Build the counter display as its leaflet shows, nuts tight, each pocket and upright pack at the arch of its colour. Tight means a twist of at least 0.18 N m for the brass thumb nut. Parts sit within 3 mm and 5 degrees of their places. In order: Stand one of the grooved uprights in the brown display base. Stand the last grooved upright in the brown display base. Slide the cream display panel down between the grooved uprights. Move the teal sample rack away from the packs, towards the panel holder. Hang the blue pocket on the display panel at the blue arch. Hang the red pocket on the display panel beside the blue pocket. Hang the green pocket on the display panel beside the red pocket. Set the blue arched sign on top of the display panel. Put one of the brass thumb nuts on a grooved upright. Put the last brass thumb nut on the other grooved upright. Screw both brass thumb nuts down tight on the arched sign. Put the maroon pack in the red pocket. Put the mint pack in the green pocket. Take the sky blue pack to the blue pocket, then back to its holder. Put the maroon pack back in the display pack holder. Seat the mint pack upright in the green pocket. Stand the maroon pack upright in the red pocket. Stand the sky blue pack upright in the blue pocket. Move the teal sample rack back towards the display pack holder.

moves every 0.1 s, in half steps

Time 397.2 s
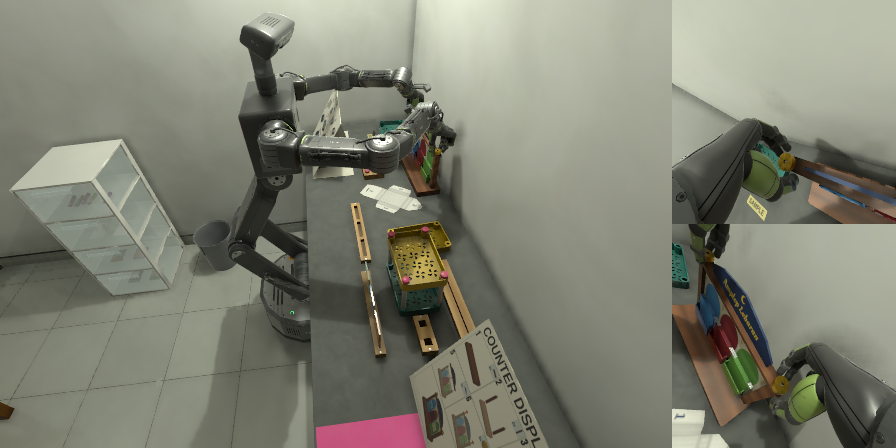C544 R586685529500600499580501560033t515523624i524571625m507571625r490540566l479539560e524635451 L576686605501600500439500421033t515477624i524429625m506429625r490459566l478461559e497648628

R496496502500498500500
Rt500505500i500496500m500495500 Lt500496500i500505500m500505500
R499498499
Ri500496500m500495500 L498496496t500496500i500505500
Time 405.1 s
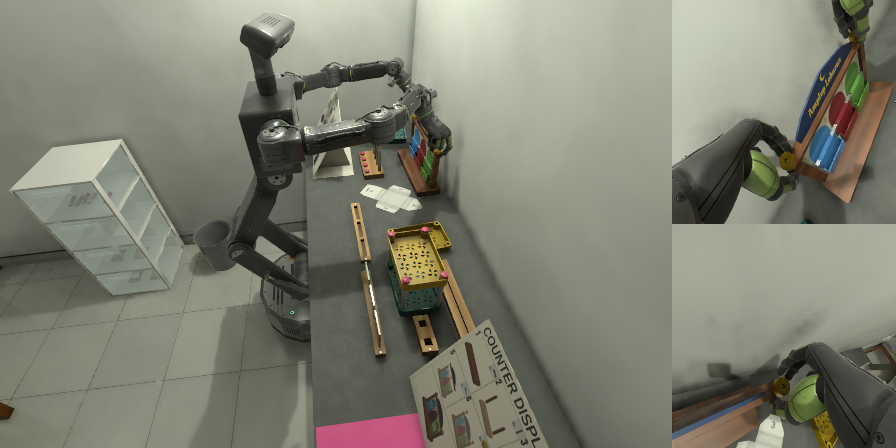C544 R586686530499600499582500442033t515523624i524571625m506572625r490540566l478539560e525631479 L576687606500600500406500534032t515477624i524429625m507429626r490460565l478461559e484649641

R496498493503412500500 L498496493500412500500
R497500497503410500500 L498496496499408501500
R499500499501406501500e494504425 L500496497497402500500
R497498497501404501500 L500496497500402500500
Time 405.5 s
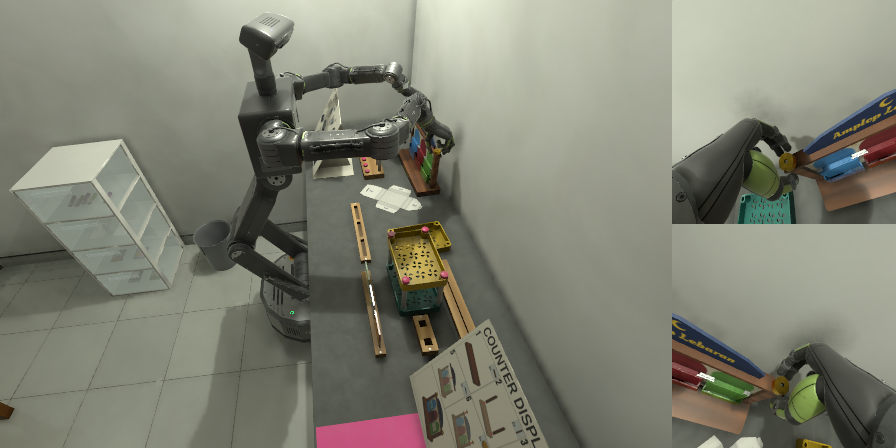C544 R586686529499600499600501508033t515523624i524571625m506572625r490540566l478539560e525631460 L576686605500600499406500466032t515477624i524429625m507429626r490460565l478461559e488649637

R498496496501408501500 L500496497500408500500
R498496496503420500500 L498496496500418500500
R500498497503452500500e495502487 L497498497501450501500
L497496497501482501500
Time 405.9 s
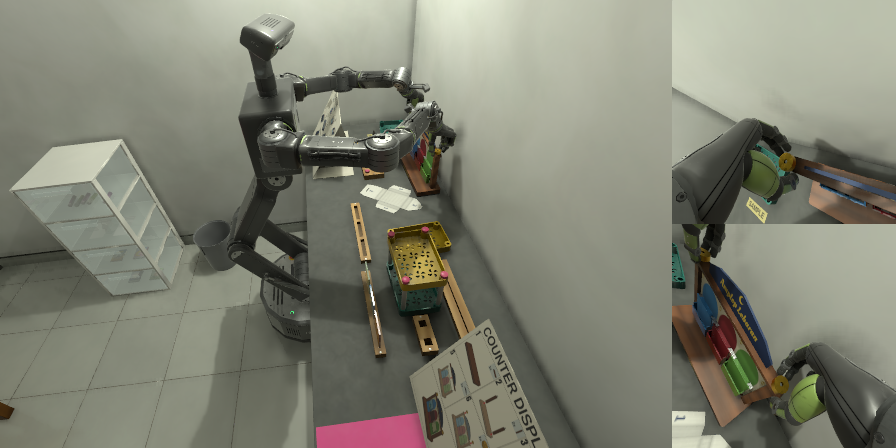C544 R586686529499600499581501559033t515523624i524571625m506572625r490540566l478539560e524633452 L576686605501600499438500421032t515477624i524429625m507429626r490460565l478461559e497650628

hold
R494500500500500500500t500504500i500495500m500496500 L496500502t500495500i500505500m500506500
hold
Ri500495500m500496500 Li500505500
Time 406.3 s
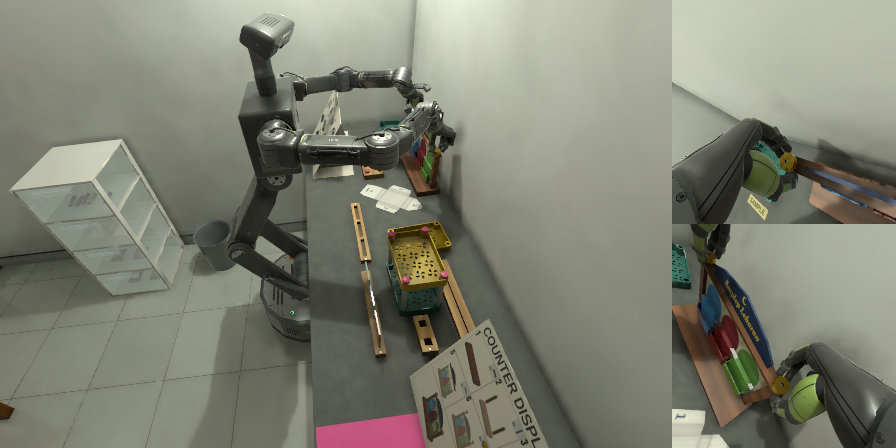C544 R586686529499600499580501560028t515526624i524568625m506569625r490540566l478539560e524633452 L576686605501600500439500421025t515474624i524433625m507433626r490460565l478461559e497650627

Rt500503500i500496500m500496500 Li500501499m500501499
R499498499t500499500i500499500m501500500 Lt500494498i499503499m500503498r500499499l501500499
Rt500505499i500497499m500498499r500500499l501500499 Lt500492498m500504498r500500497l501500497
Rt501508498i499496499m500498499r500500497l501500497
Rt500506499i499497499 Lt500493498i500504499r500500497
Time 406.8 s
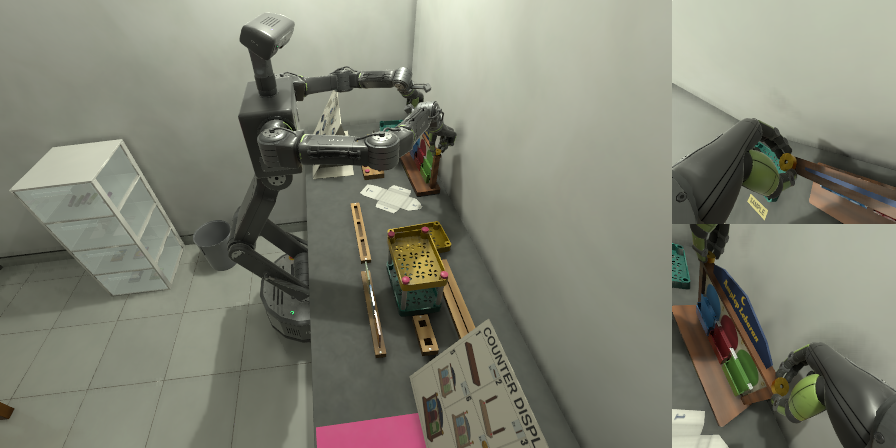C544 R586686529499600499580501560022t515528624i524565625m506566624r490540565l479539559e524633452 L576686605500600500439500421021t515471624i523435625m507434625r491460563l479461557e497650627

R497498497500506500500i499496499r500500497 L497496497500506500500t501491498m499505499r500500497l500500498
R496498499500534500500t501506499i500495499m500497500r500500497l501500497 L499498499500534500500i500505499l500500498
R496498499499564499500t501509498i500494499m500496499 L499498499500564500500t501490498i499506499m500507498r500500497l500499498
R496498502499578499500t502510498r500500497 L496498502500578500500t500489497r500500497l500499498e459492546
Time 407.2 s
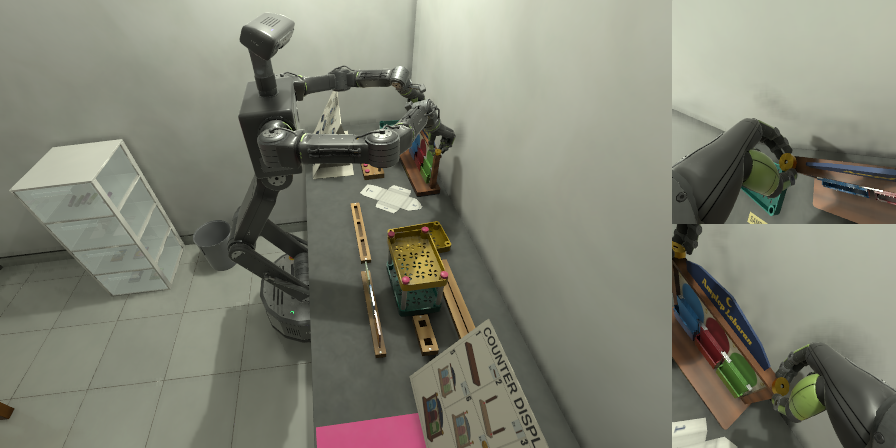C544 R586686529499600499592501539021t514529624i524565625m506565625r491540561l479539555e524631454 L576686605500600500421500438020t516471624i524435625m506435625r491460560l479460554e493650632

R497498503499582499500t503512497i499493498m500495498r500500497l500500498 L496498502499582499500t500488497i499506499l500499498
R499498501499582499500t503513497l500500498 L497500500499582499500i499506498r499499498l500499498
R500498500500582500500r499501498l500501498e505494576 L497500500500580500500l500499498
R500498500500582500500i498492498m500493498 L497500500501582499500t499489497
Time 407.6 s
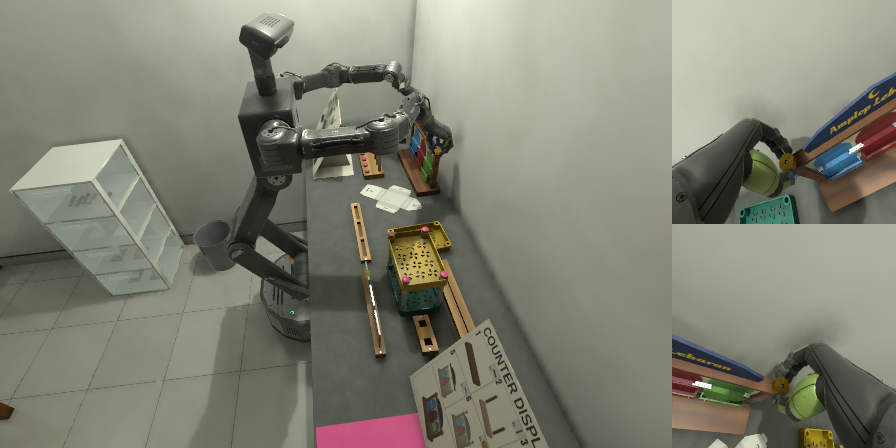C544 R586686530499600500598501478020t514530624i524564625m506565625r491540558l479539553e526629467 L576686605500600499400500495020t516471624i523436625m507435625r490459557l478459552e485649640

R500496500499582499500t503511497m500494498r499501499 L497500500501582499500t499490497i500505499m500505498r500499499l500499499
R499496501499580499500t503510497r500501499l500501499 L497500500500582500500
R497496500499576499500t502508498i499495499m500496499 L499500499500576500500t500493498i500504499m500504499
R496496499500548500500t501503500i500498500m500499500e489522564 L497498497500548497500t500497500i499501500m500501500
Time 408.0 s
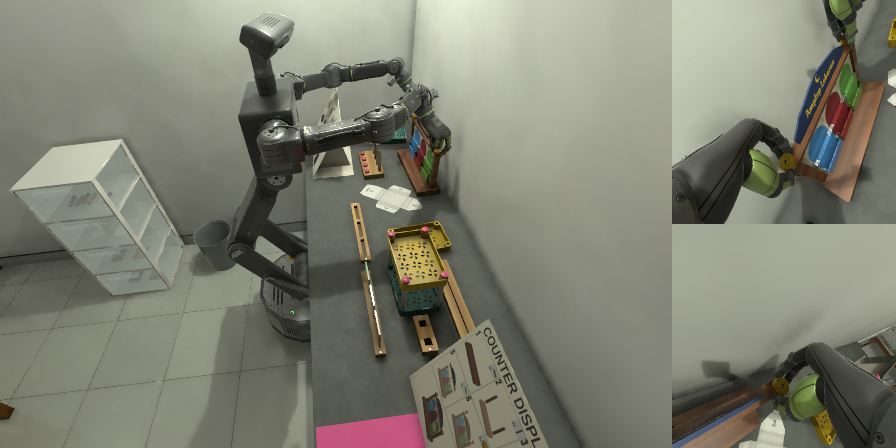C544 R586686530500600499568500427020t514529624i524564626m506565625r490541557l479541552e524631486 L576687606500600499414500552020t516471624i524436625m507435625r490459557l478458551e485649639

Rt500499500i500501500m500501500r500499501l500499501 L497498497500518497500t500501500i499499500m500499500r500501501l500501500
R496498496500502500500t500497500i500503500m500503500 Lt500503500i499497500m500497500
Rt500495499i500505499m500505499 Lt500504500i500495500m500495500
Rt501494500i500506500m500505500r500500503l501499502
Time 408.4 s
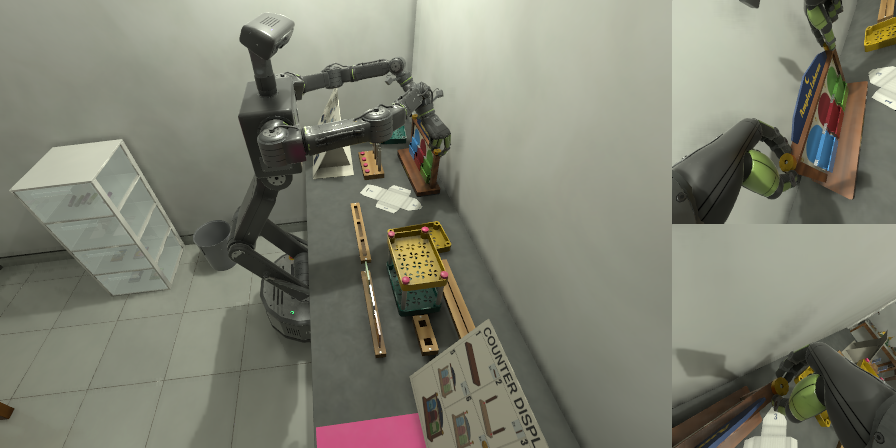C544 R586685530499600499562500422026t514527624i524568626m506568625r490540558l478540552e524633489 L576687606501600499419501558026t516474624i523433625m507432625r490460557l478459551e486650639

Rt501496500i500504500m500503500r500500504l501498503 Lt500503500i500498500m500497500r500500502l501500501
Rr500499504l500499505 Li500499500l501502503
R497498497r500501504l500500504 Lt499502500i500499500r500499505l501502505
Rr500501504l500500502 Lr500500504l500501503
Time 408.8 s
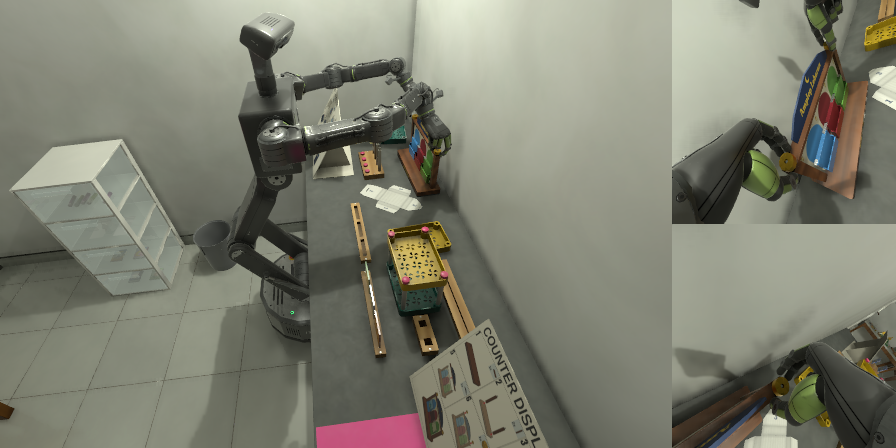C544 R586686530499600499563500422033t515523624i524571626m506571625r490539563l478538557e523633489 L576687606501600499419501558032t516477624i523430625m507429625r490460560l479461554e486650639

Rl501500502 Ll500500502
Lr500500502l500500502
Lr500500502
R497498497500494500500l500501501 L497498497501494501500r500500502
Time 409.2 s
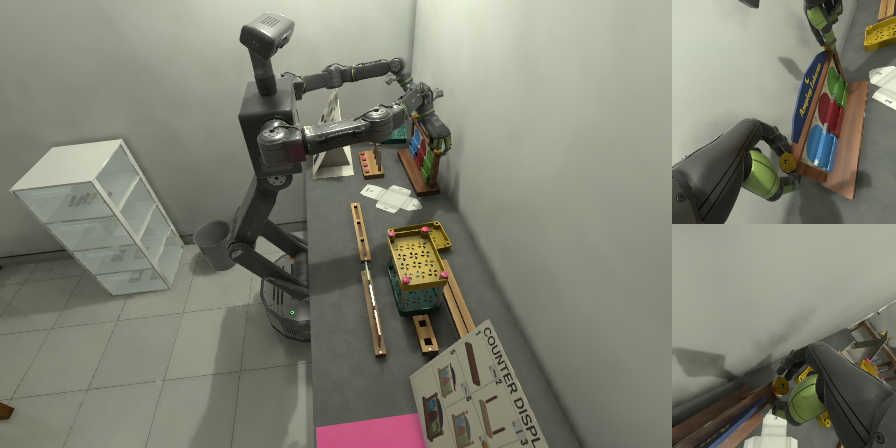C544 R586686530499600499563500422033t515523624i524571626m506571625r490540566l479538559e523633489 L576687606501600499418501558033t515477624i524429625m507429625r490460564l478461557e486650639

R497498497501460501500 L497498497501466501500r500500502l500500502
R498498496501424501500 L497496497500436500500r500500502
R496498493503406500500e510490396 L497494494500422500500
R496498493503400500500e503496398 L497496494499416501500l501500501
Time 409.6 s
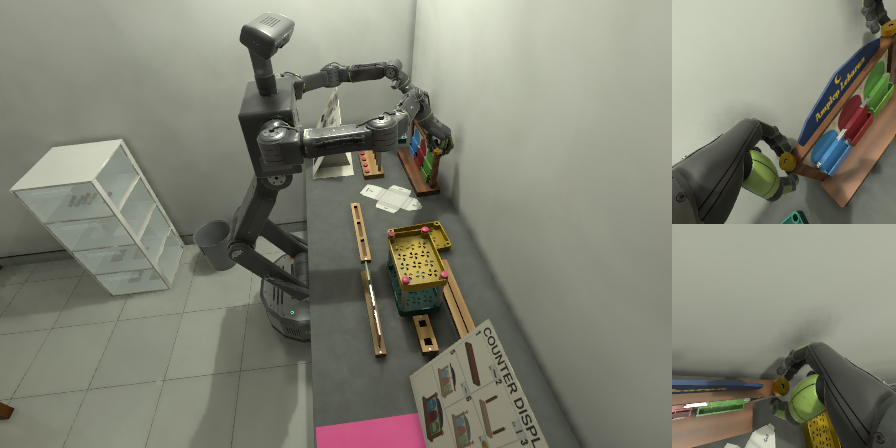C544 R586686530499600499595501469033t515523624i524571626m506571625r490541566l479539560e526631472 L576687605500600500401500514033t515477624i524429625m507429625r490460566l478461559e484649641

R497498494501398501500e498504412 L498496496497416500500
R499498499501400501500 L500496497499416499500
R499498499501406501500 L500496497500420500500
R498498496501412501500e493508458 L500496497500426500500e523502475
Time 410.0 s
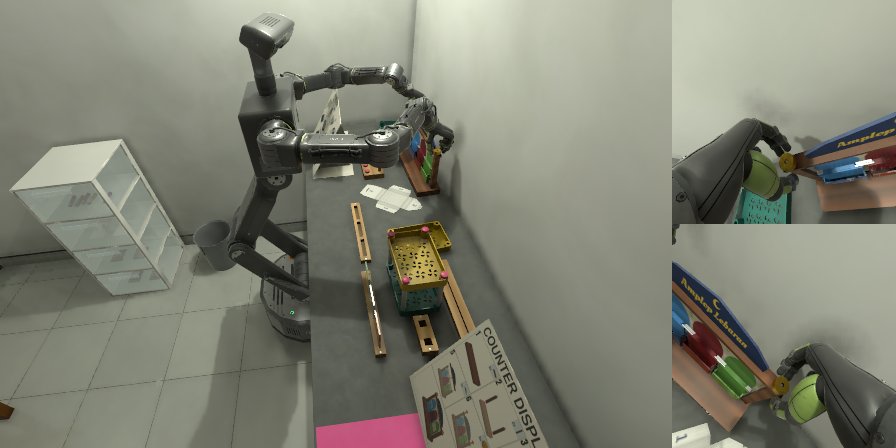C544 R586686529499600498591502540033t515523624i524571626m506571625r490541566l479539560e524633455 L576686605501600499411500455033t515477624i524429625m507429625r490460566l479461559e489649637

R498498496503434500500 L498496496500444500500
R500494497503470500500 L497496497501474501500
hold
L497498500
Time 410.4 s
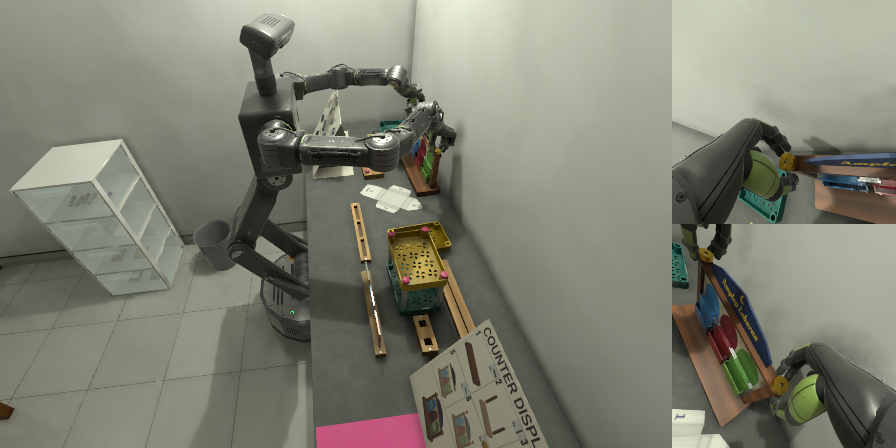C544 R586686529499600499581502559033t515523624i524571626m506571625r490541566l479539560e524634452 L576686605501600499420500440033t515477624i524429625m507429625r490460566l479461559e492648633

R497498500500500500500t500511501i500488500m500489501 Lt500489500i500511500m500511500
Lt500493499i500503499m499503499r500500499
Rt500503500i499498499m500498500 Lt500497500i500503500m500504500r499500500
Rt501509497i499496498m500498498r500500499l500500499 Lt500497499i500502499m500503499
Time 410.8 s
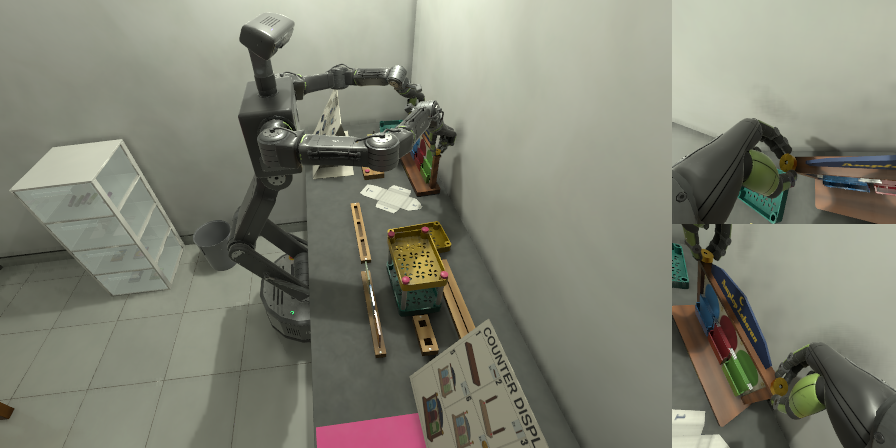C544 R586686529499600499581502559022t514528625i524565626m506564626r490541566l479539560e524634452 L576686605500600499420500440024t515472624i524433625m506433625r490460566l479461559e493648633

Rt503520493i498491497m499494496r500500497l500500497 Lt501487497i499509499m500509498r500500498l500500498
Rt503527489i498485495m499487494 Lt502476492i498514496m499513495r500500497
R496498499501512499500t503526490i498484495r500500497l501500497 L497498497500510500500t502479494i499510498m499511496l501500497
R496498499500532500500t504527489i497483494m500487494r500500497l501501498 L497498497500530500500t502479493i499510497r500500497l501499497
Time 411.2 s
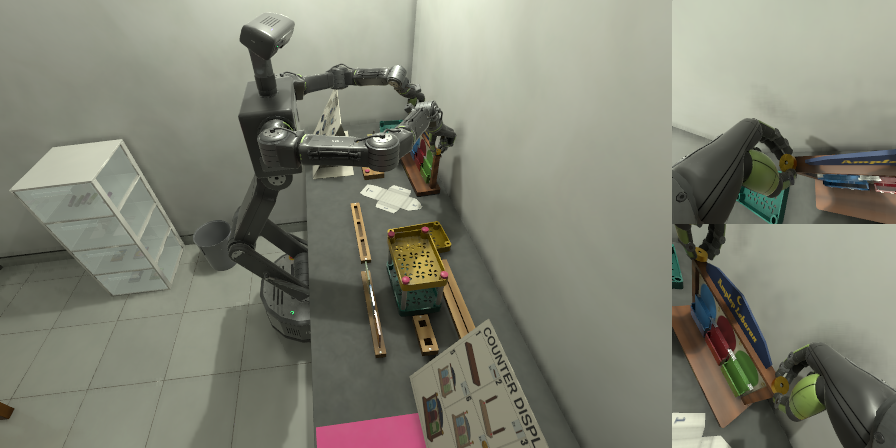C544 R586686529499600499584501554018t513531624i525564625m506563624r491540562l479539556e524634452 L576686605500600499417500445019t515470624i524437625m506436625r490460563l479461557e492648633

R497498500500544500500l501501498e503482520 L496498499500546500500r500500497
R497498500499548499500r500500497l500500498 L497498500500550500500m500511496l500500498
R497496500499550499500l500500498 L499498501500550500500r500500497l500500498
R499496501500550500500r499500497l500500498 L499498501500550500500t501479493i498511497l500500498
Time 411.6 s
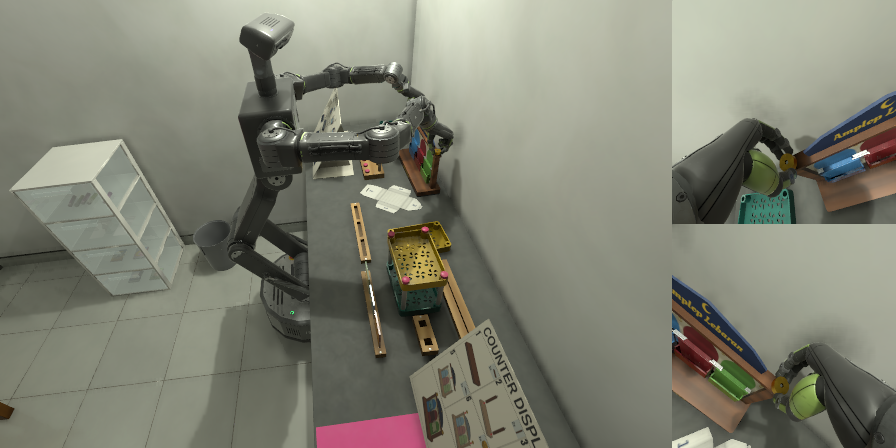C544 R586686529499600499598501519018t513531624i524564625m506563624r491540559l479540554e525630456 L576686605500600500402500480018t516470624i525437625m506436625r490460560l479460554e487649638

R497498500500550500500t505524491i498485495m499488495l500501498 L497498500500548500500r500499497l500499498e483492515
R497498500499550499500t506527490i498484495m499487495r500501498l500501498 L496498499500548500500l500499498
R497496500499550499500 L497498500501550499500t501478492i497511496m500512495r500499498l500499498
R499496499500550500500 L497500500500550497500
